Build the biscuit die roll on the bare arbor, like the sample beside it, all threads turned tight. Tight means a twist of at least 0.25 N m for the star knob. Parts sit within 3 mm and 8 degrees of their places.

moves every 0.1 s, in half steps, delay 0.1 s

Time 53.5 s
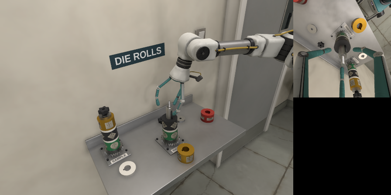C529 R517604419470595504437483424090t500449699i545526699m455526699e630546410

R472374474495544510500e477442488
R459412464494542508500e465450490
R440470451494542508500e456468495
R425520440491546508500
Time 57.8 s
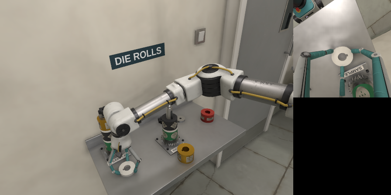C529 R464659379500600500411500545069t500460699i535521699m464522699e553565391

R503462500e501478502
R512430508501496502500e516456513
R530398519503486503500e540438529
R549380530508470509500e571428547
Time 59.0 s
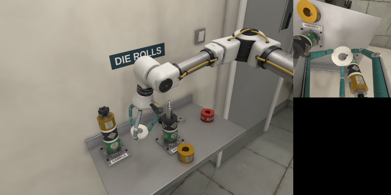C529 R484616394479597514406484470069t500460699i535521699m464522699e586541406

R561392548509412477500
R565398552503412469500
R569404557494414465500e520468493
R581420565492420465500e523478496
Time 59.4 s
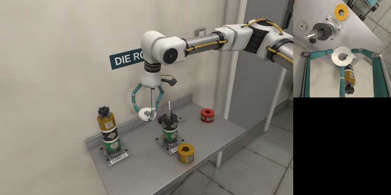C529 R493601401483598511426494433069t500460699i535521699m464522699e596534406

R596440573488428471500e535486501
R600464575490444479500
R594486567494464487500
R570502548498480494500
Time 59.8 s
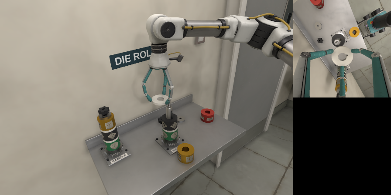C529 R510591413498600500460499408069t500460699i535521699m464522699e601531406

R542512528
R518512511
hold
R500504497502500499500t500522496i469482491m531481491
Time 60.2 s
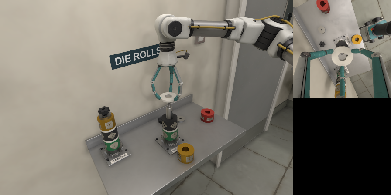C529 R517592418499600500465499406069t500460699i535521699m464522699e608534408

hold
hold
hold
R500518497
R500538497497500500500
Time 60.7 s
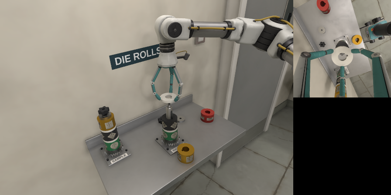C529 R517593418500600500465500406069t500460699i535521699m464522699e608534408

R500556497
R500560500497500503500e511530509
R499556498
R500550497
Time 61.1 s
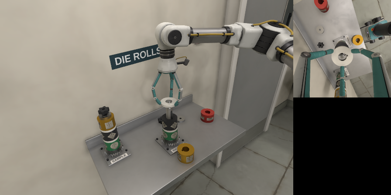C529 R517600418500600499465499406069t500460699i535521699m464522699e608538409

R499546496
R500546497
R499554496
R499560496
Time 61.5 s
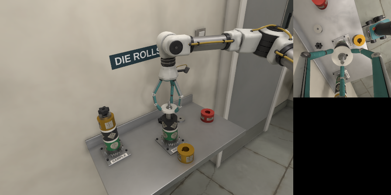C529 R517608419499600498465498406069t500460699i535521699m464521699e609541410

R499556496
R497546497
R497528497
hold
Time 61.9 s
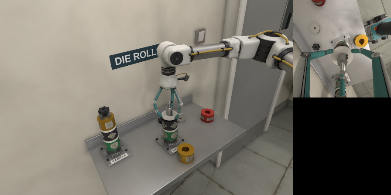C529 R517617418499600498465498406069t500460699i535521699m464521699e610546411

hold
R499500496
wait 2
R499500496500498500500t500511498i484491497m516491497
R499496496t500501500i500500501m500500501
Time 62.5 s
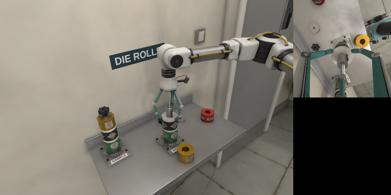C529 R517619419499600499465498406069t500460699i535521699m464521699e610547411

R499478496t500499500i501501500m499500500e503486497
R499452496500502500500t500499500i501501500m499501500
R500418494507504502500t500499500i501501500m499501500
R502396487513506502500t500498500i502501500m498501500
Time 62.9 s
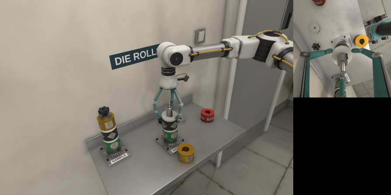C529 R517616418499600498466498406073t500457699i537522699m462522699e610545411

R509406477520508504500t500492500i507504500m493504500
R517432462524512506500t500487501i511506500m489506500
R525482442529514507500m491505500e537476495
R532528426532518507500e534488497
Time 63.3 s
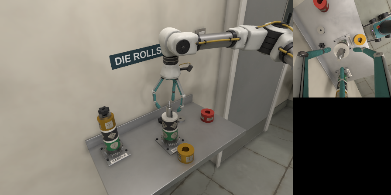C529 R518602416496600509461507408093t500447699i545527700m454527700e612538409

R537574414530520498500
R537602408523524491500
R535620408515526477500
R531626413507528471500
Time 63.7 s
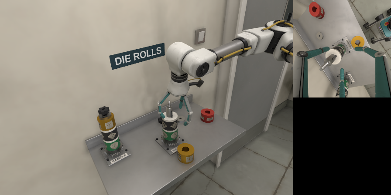C529 R524613404499597525451521415099t500444700i548528700m451528699e614537409

R528622424502522472500e416538500
R525614437500516479500e435542500
R519592458500508487500e464544504
R512570474e480540504
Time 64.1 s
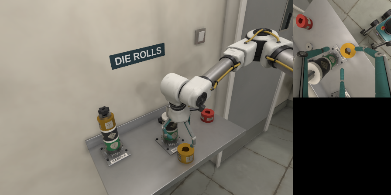C529 R530632393516595526445530422099t500444700i548528700m451528699e601543410

R505546488
R502528493
hold
hold
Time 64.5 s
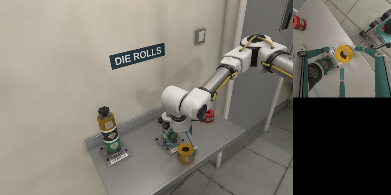C529 R531640391518595525445531422099t500444700i548528700m451528699e598548410

hold
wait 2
R499522498t500504500i496497500m504497500
R499546498
R500564500t500504500i496497500m504497500
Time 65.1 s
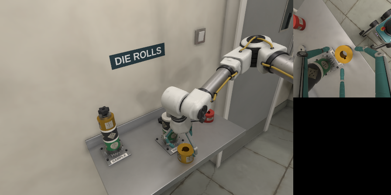C529 R531641391518595525445531422098t500445700i548528700m452528699e598549410

R500564500t500505500i496498500m504498500
R502548499i496498500m504498500
R500532497t500505500i496498500m504498500
Rt500505500i496498500m504498500
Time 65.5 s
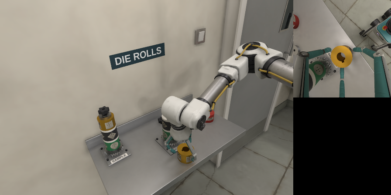C529 R531651391518595525445531422085t500451700i542524700m457525699e597555411

Rt500505500i496498500m504498500
Rt500500499i496498500m504498500
Ri496497500m504497500
Rt500499500i496497500m504497500
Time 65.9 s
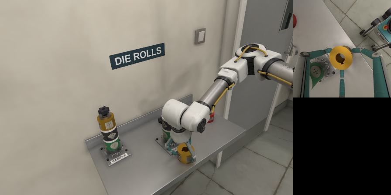C529 R531653391518595525445531422077t500454700i538522700m462522699e596556411

Rt500504500i495497499m505497499
R500498497t500514498i484491497m516491497
Rt500523496i473485493m527485493
Rt500526495i469483491m531483491
Rt500524496
R499484496m531483492
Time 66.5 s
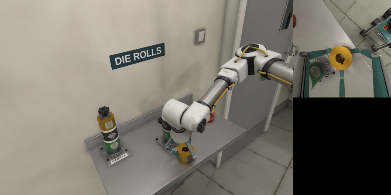C529 R531653391518595525445531422071t500456699i536521699m464521699e597556411

R497462497i470482492
R499426498500494500500
R500386497498480501500e536434499
R505362496498460504500e554418496
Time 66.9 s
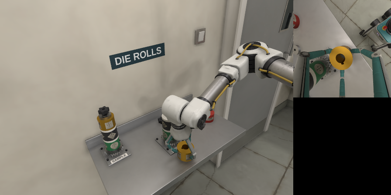C529 R531648391517595525446530421071t500457699i536521699m464521699e597554411

R505358496498440507500
R506366498499426508500
R506380498501418507500t500522496i469482492
R506386500502414506500
